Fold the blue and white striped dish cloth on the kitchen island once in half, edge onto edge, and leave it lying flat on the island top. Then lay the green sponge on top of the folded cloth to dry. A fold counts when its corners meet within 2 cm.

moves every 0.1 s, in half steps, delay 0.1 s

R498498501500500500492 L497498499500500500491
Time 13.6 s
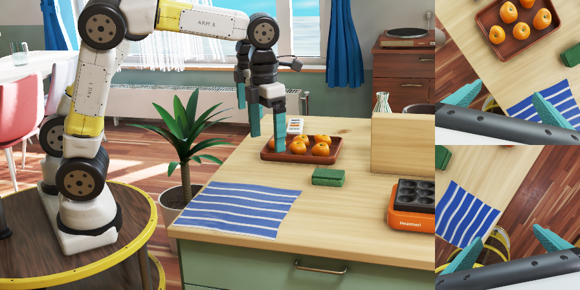C521 R516630583500600500540500408110e428549581 L513654714500600500540500408110e428570694

R504510518500506500500 L489506492500506500500
R514530547500514500482 L479518479500516500481
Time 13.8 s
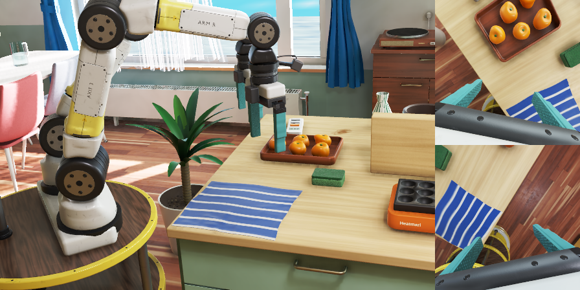C521 R516630583500600500540500408110e428549581 L513654714500600500540500408110e428570693

R523546569500520500500 L473526471500522500500
R527550578499524498475 L472526469500524500491
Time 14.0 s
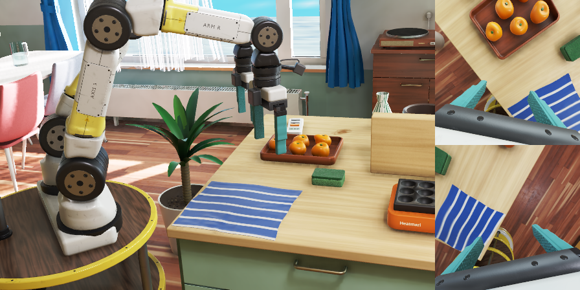C521 R519634590500600500534500406096e431550582 L510656712500600500533500406091e427568693

R527554583499526498500 L471526468499526498500
R528554584500526500490 L471526468497526499490
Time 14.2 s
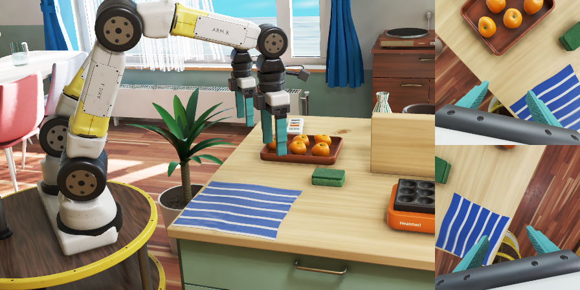C521 R522640598500600500524500403082e436551584 L508660708500600500524500403082e425566693

R530554583500526500500 L469526468498524501500
R530554583499524498490 L471526468500524500491
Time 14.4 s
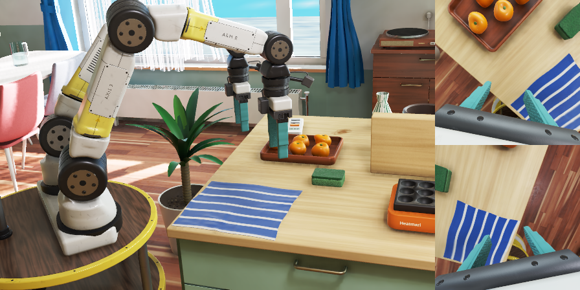C521 R527648610499600499512499401072e445555589 L504664704500600499512499401072e422564692

R527554583499524498500 L472526469500524500500
R528552584501526497491 L471526468498524501490
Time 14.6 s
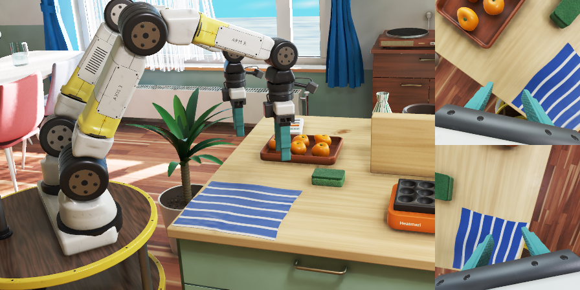C521 R530654619499600499503499400062e450558594 L501667700500600499503499400063e420563692

R530552583502526499500 L471526468498524501500
R529554582500526500490 L470526470500524500491
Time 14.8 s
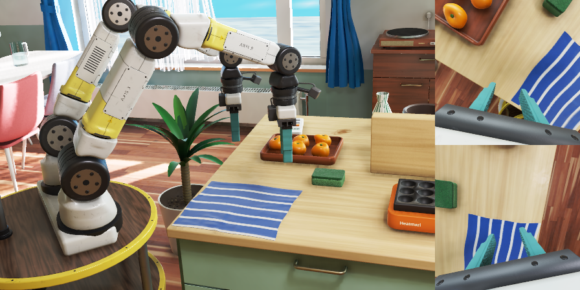C521 R533659626500600499495499400053e453560596 L499669697500600499496499400053e419563691

R529554582499526498500 L472528469500524500500
R529554582499524498490 L471526468500524500490
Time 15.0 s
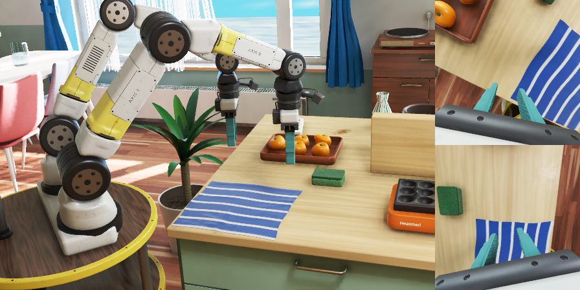C521 R536665635499600498485498401043e459564602 L496672694500600499487499401044e418562691

R529552582499524498500 L471526468499524498500
R528552580501524497494 L471526468497526499493
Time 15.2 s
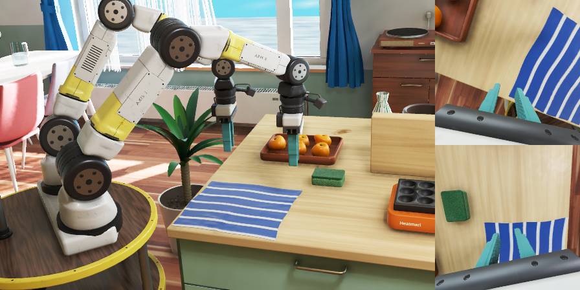C521 R540671644499600498476498403033e464569609 L493675691500600499477499403034e417561691

R525546570501522497500 L473524471498524501500
R519538557502518499500 L476522474500520500500
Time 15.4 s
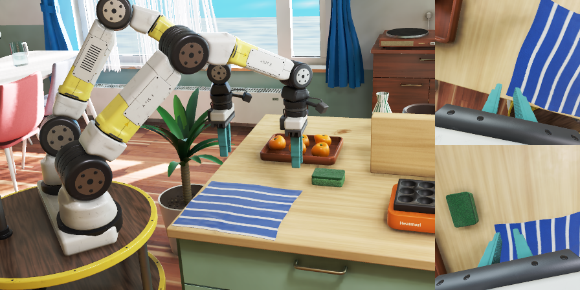C521 R543677653499600498467498406027e468575615 L490678687500600498468498405027e416560691

R511524537502512499500 L483516479500514500500
R503508514
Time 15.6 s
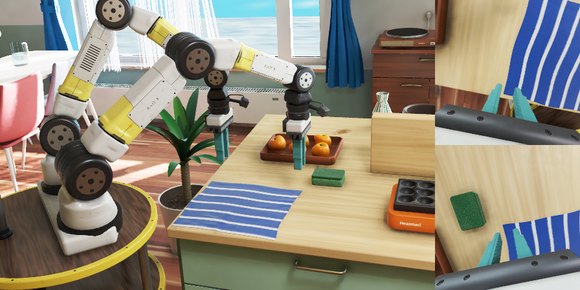C521 R545681659499600498461498408027e472582621 L487681684500600498461498408027e416560690

hold
hold
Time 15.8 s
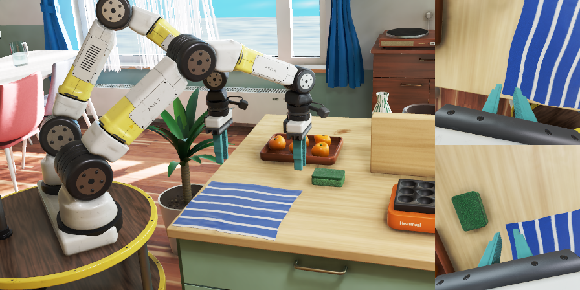C521 R545681659499600498460498408027e472582622 L487681684500600498460498408027e416560690

hold
hold
L497498499
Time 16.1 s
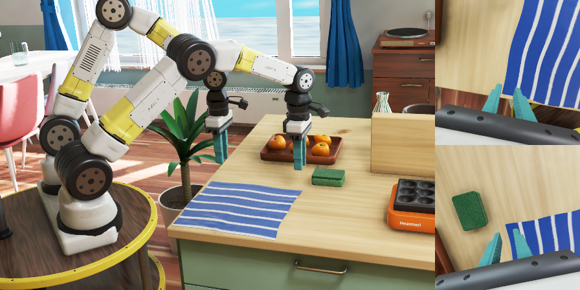C521 R545681659499600499461498408027e472582621 L487681684499600498460498408027e416560690

R496496497
L496498500
hold
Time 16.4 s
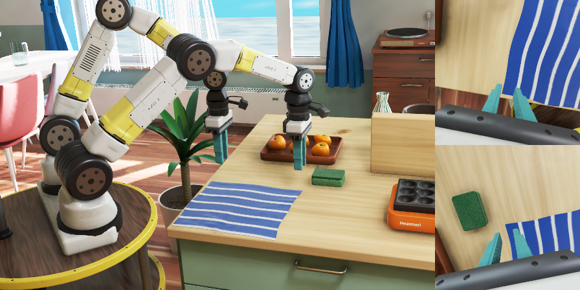C521 R545681659499600499461499408027e472581621 L487681684499600498460498408027e416560690

hold
R497504499 L497504499
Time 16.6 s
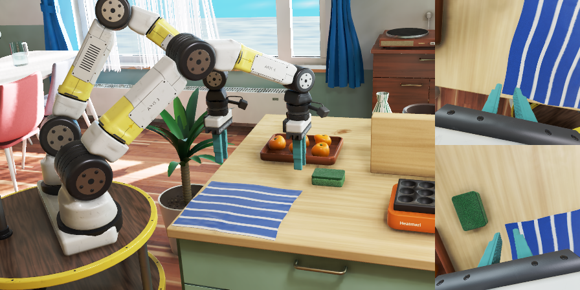C521 R545681659499600499461499408027e472581621 L487681684499600498460498408027e416560690

R490528503 L489528505
R481554507 L480554510
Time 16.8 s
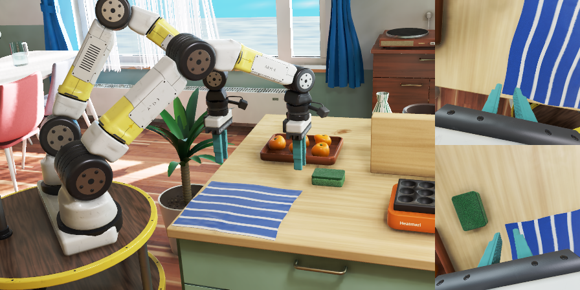C521 R545681659499600499461498408027e472582621 L487681684499600498461498408027e416560690

R479564508498500501500 L478562511
R483558506 L480556510
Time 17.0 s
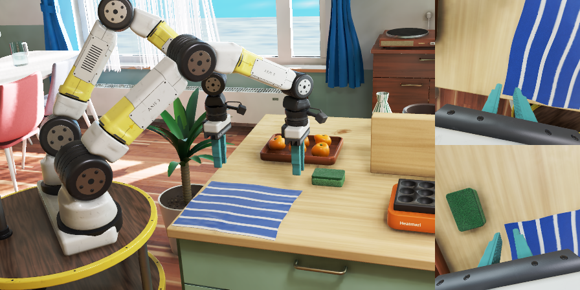C521 R543687660499600499461498408027e473583622 L485687685499600498460498408027e418561691

R487548504 L486546507
R493536504 L492536502
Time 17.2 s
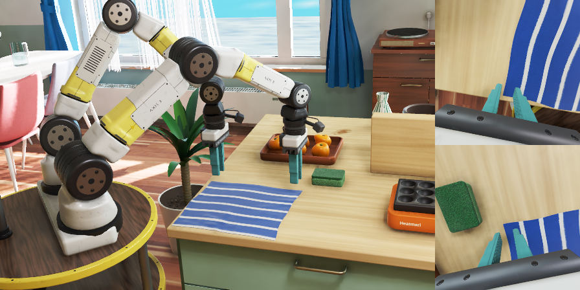C521 R541695661499600498460497408027e474585624 L483695687499600498460498408027e421564692

R496528500 L496530500
R497522499 L498522501
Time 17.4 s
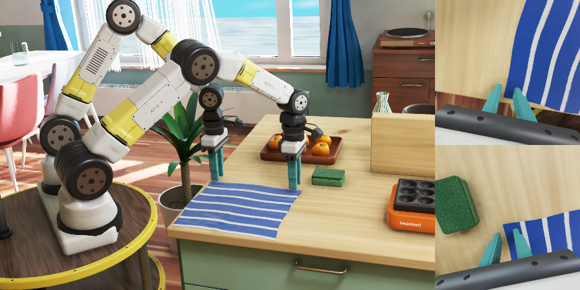C521 R541699661499600498461497408027e475587625 L482699687499600498460498408027e423566693

L497512499
R497502499
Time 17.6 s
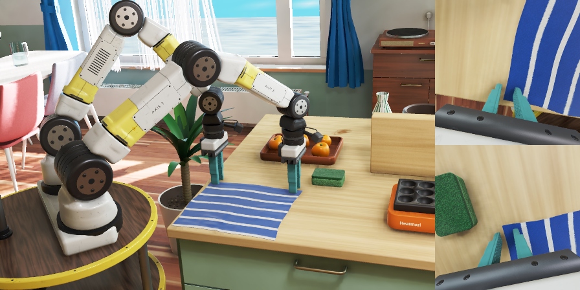C521 R541701661499600498460497408027e475587625 L482701687499600498461498408027e424566693

hold
hold
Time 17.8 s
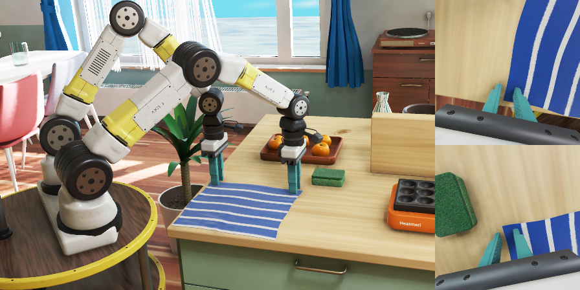C521 R541701661499600498460498408027e475587625 L482701687499600498460498408027e424566693

hold
R497502499 L498502501
R498504501 L498504501
hold
R497504499
hold
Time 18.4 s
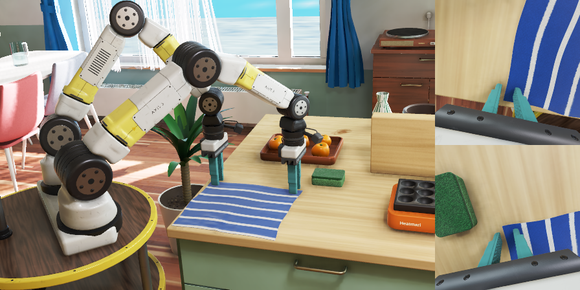C521 R541701661499600498460497408027e475588625 L482701687499600498461498408027e424566693

L497504499
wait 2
R497504499502500499493 L497504499500502500493
R496504497
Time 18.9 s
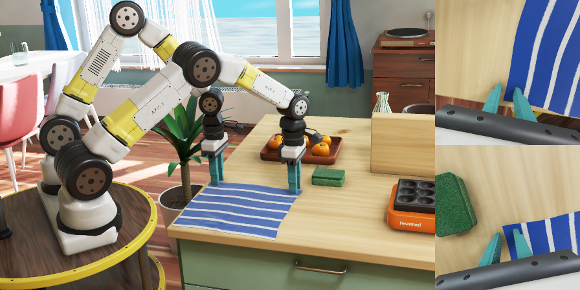C521 R541701661499600498460497408027e475587625 L482701687499600498460498408027e424566693

R496504497500500500487 L496504497500500500486
R496504495 L496504495
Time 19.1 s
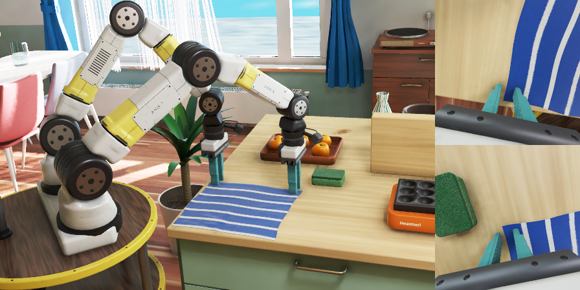C521 R541701661499600498460498408019e475587625 L482701687499600498460497409016e424566693

R496504497500500500493 L496504497502500499494
L496506497
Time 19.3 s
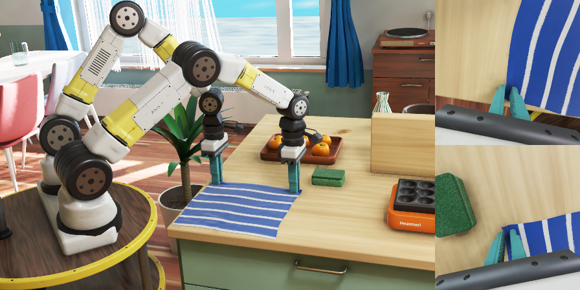C521 R541701660499600498460497408014e475587625 L482701686499600498460498408013e424566693

R496504497502500499495 L496504497500500500495
R496504495 L496504495
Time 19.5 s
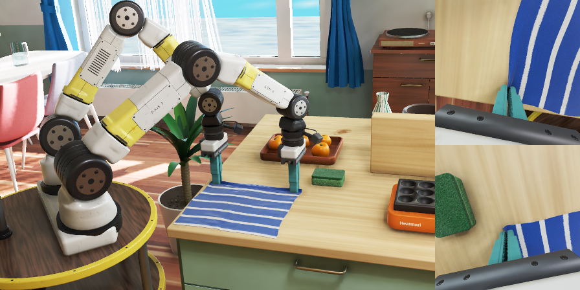C521 R541701660499600498460498408002e475587625 L482701686499600498460498408002e424566692

R496504495
R495504494 L496504495
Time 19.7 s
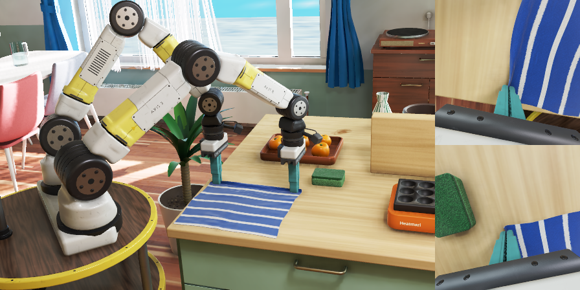C521 R541701660500600498460498408002e475587624 L482701686499600498460498408002e424566692

hold
R495504494 L493504495
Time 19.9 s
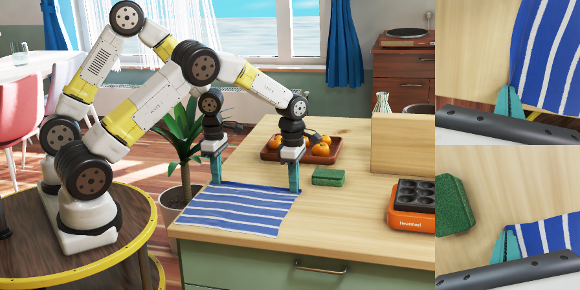C521 R540701660500600498460498408002e475586624 L482701686499600498460498408002e424566692

hold
hold
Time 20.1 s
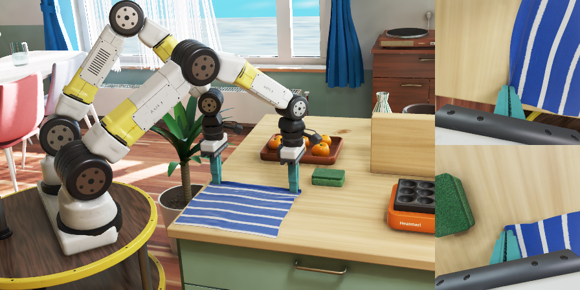C521 R540701660500600498460499408002e475586624 L482701685499600498460498408002e424566692

L496504497
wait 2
R494482487504500500500 L492482488505500497500
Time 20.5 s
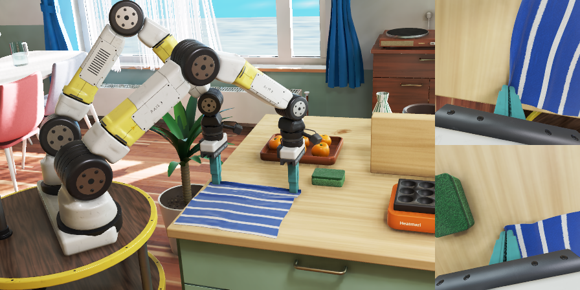C521 R540701660500600498460499408002e474586624 L481701685499600498460498408002e424566692

R489458478508502498500 L489458478512498497500
R486436467513502496500 L486438467515498495500
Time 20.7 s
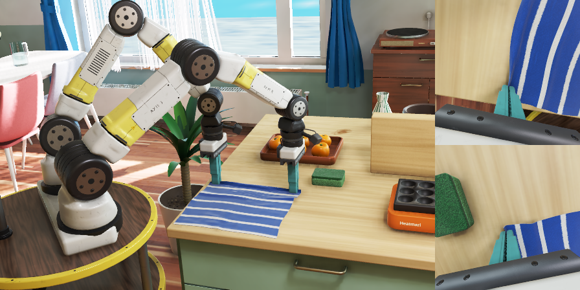C521 R540700659500600499460499408002e474585623 L481700685500600499460499408002e423565690

R483430460517500494500 L481430460517500494500
R479434452517500494500 L479432452517500494500
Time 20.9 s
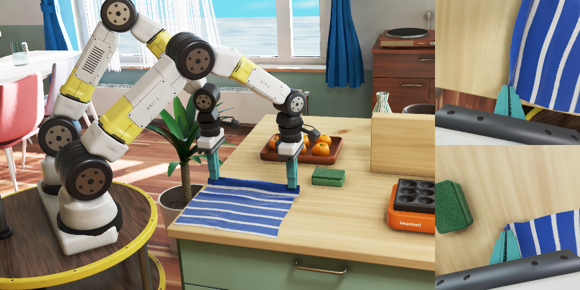C521 R539693655502600504460504409002e471578617 L480693681502600505461505408002e419560685

R476440447517500494500 L478440446517500494500
R476448441516500492500 L476448441517500494500
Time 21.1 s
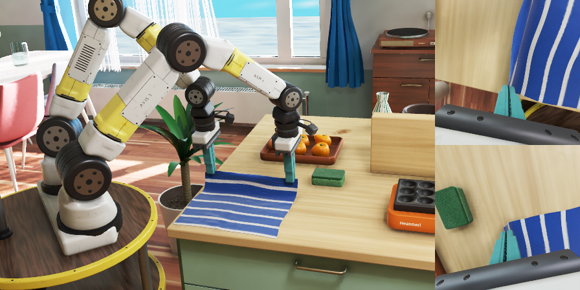C521 R536685649505599512460513409002e464569605 L477684675505599513461514409002e410554676

R473454435516500492500 L473454435517500494500
R471464432517500494500 L470466430517500494500
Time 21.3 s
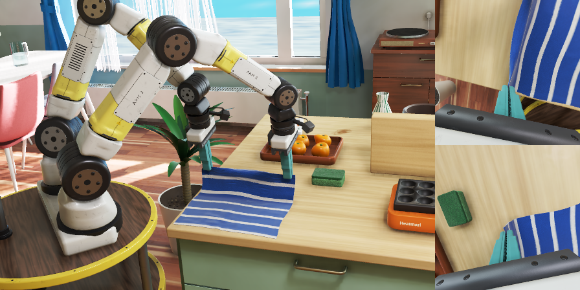C521 R534680644507598517461518410002e461566602 L475680670507598518461519410002e408553674

R471476427517500494500 L469476426516500492500
R470488425517498494500 L469488426516500492500
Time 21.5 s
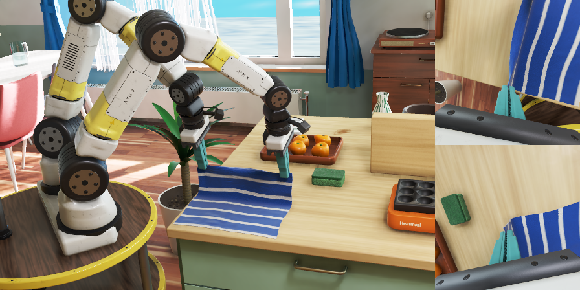C521 R531676636510597523461525411002e455561594 L472676662510597524462526411002e404551669

R468498425517498494500 L469500426517500494500
R469510426519500493500 L469514426517498494500
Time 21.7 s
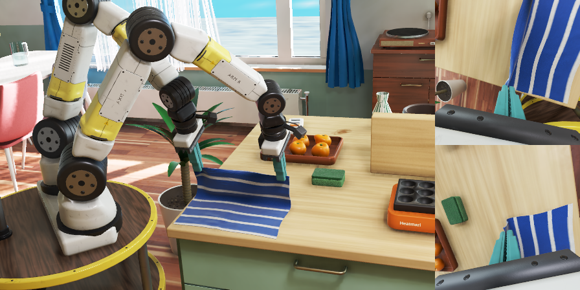C521 R528675628512595529462532413002e451559586 L469674654513594530462533413002e403550664

R470522430519500493500 L469524428516498492500
R472534434516500492500 L471534432516500492500
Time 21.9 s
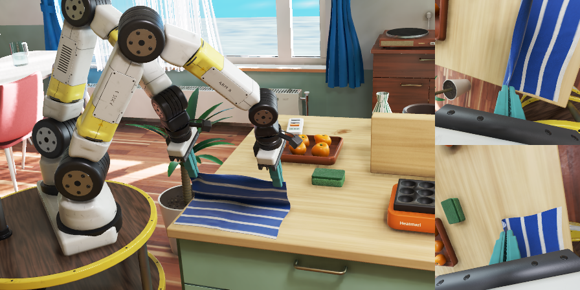C521 R524676620515592536463539415002e447558579 L466676646515592536464539415002e404551657

R475544439516500492500 L474544437517500494500
R476552447516500492500 L476552445517500494500
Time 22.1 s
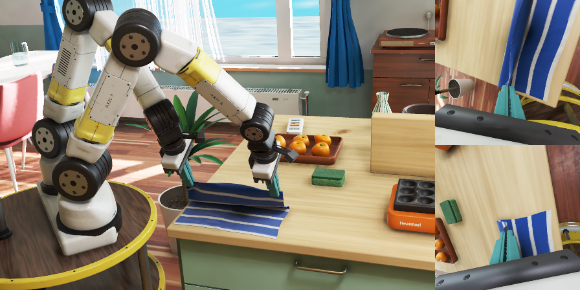C521 R521681611518589543465546419002e446560569 L462681636518588544465547419002e409555644

R480554454516500492500 L480556454516500492500
R482550464514500493500 L483552466513500494500
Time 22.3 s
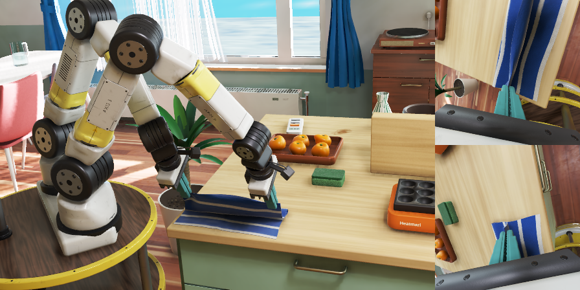C521 R519687605521585548466552422002e448563562 L460687630520584550467554422002e412560634

R488544475513498494500 L486546476511500495500
R490536485509498496500 L490536485509500496500
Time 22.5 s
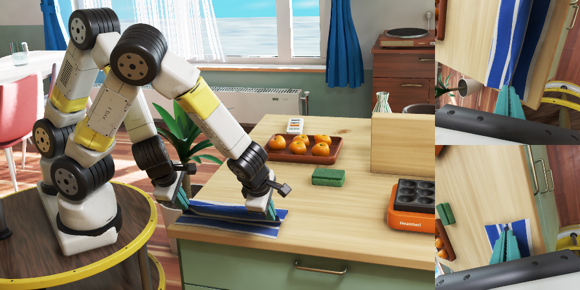C521 R517692602522583552467556424002e449565558 L458691627522582553468557424002e413562630

R493526490505500497500 L494528492505500497500
R496512497504500498500 L496514497
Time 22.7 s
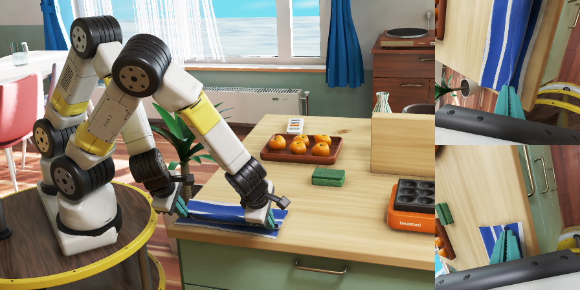C521 R517696600523580555468560426002e450569552 L458696625523580556469560427002e414566624

hold
R497498499
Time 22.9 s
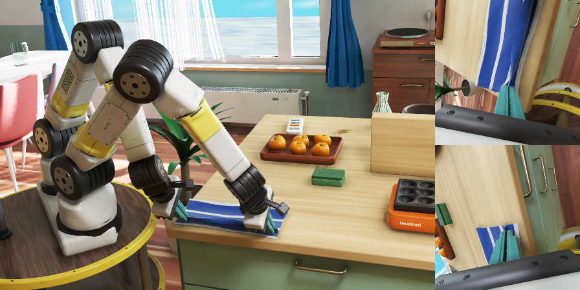C521 R516698599523579556469561427002e451571550 L457698625523579557469561427002e415567622

L496498500502500499500
hold
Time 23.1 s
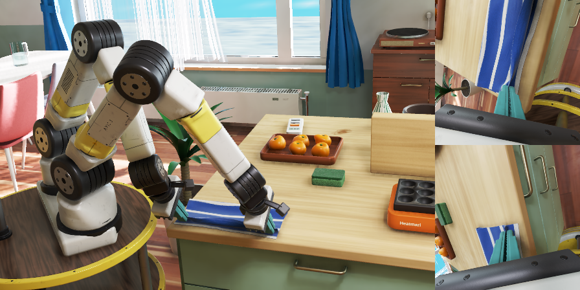C521 R516698599523579556469561427002e451571550 L457698625523579556469561427002e415567622

hold
hold
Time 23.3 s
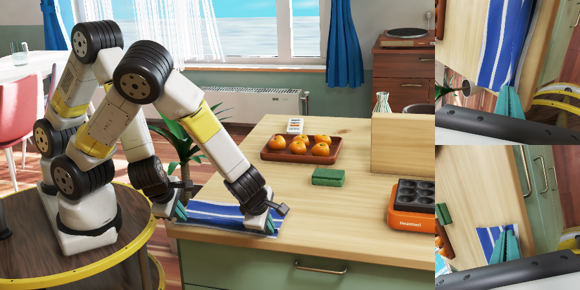C521 R516698599523579556469561427002e451571549 L457698625524579557469562428002e415568621

hold
R497498504
L497500504
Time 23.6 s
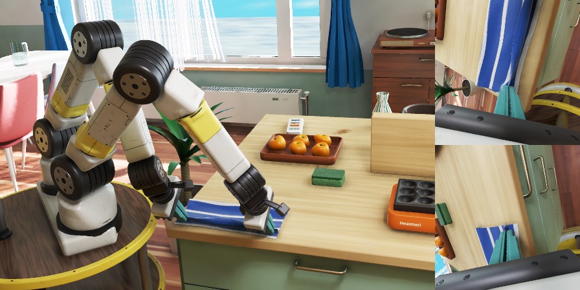C521 R516698599523579556469561427002e451571549 L457698625524579557469562428002e415568621

hold
hold
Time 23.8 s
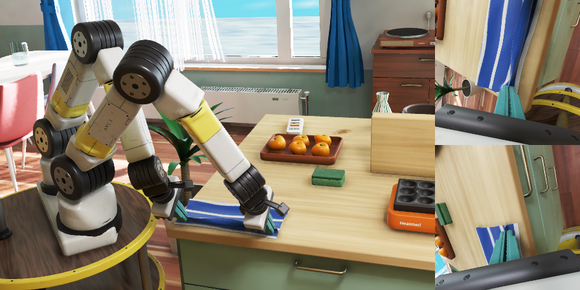C521 R516698600523579556469561427002e451571550 L457698625524579557469562427002e415568621

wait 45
R498498501500500500511 L498498501500500500512
hold
hold
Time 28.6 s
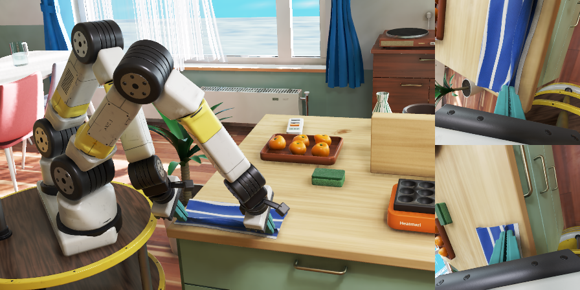C521 R516698600523579556468561427002e451571550 L457698625524579557469562427002e415568621

hold
hold
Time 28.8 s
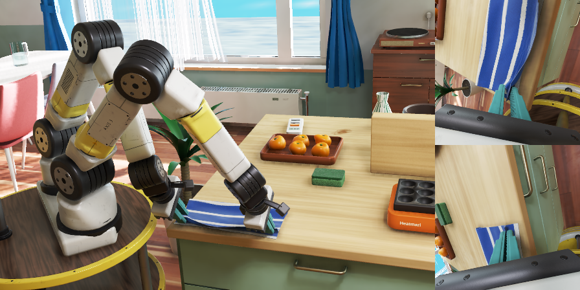C521 R516698600523579556468561427013e451571550 L457698625523579557469562427014e415568622

hold
hold
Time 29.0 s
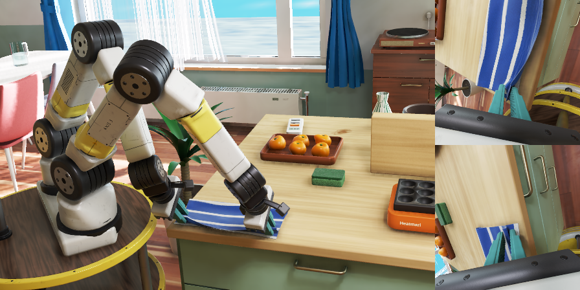C521 R516698600523579556469561427013e451571550 L457698625523579557469562428014e415568622

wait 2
R490486485 L491490486
R485472474500500500505 L486478476
R495450489496500500500 L485460483497500499500e486480522
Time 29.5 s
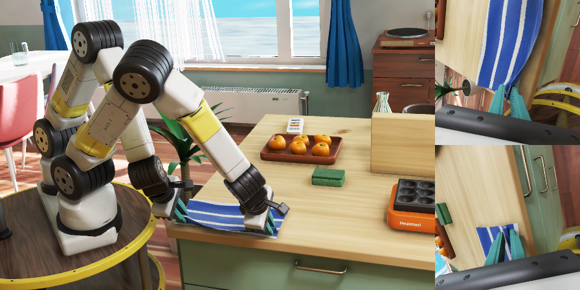C521 R516697598523579556469561427013e450570550 L457697624523579557469562428014e415567621

R513434518491500500512 L488446503496500500513e493468554
R533438549487500502500 L494444534491500504500e488458581
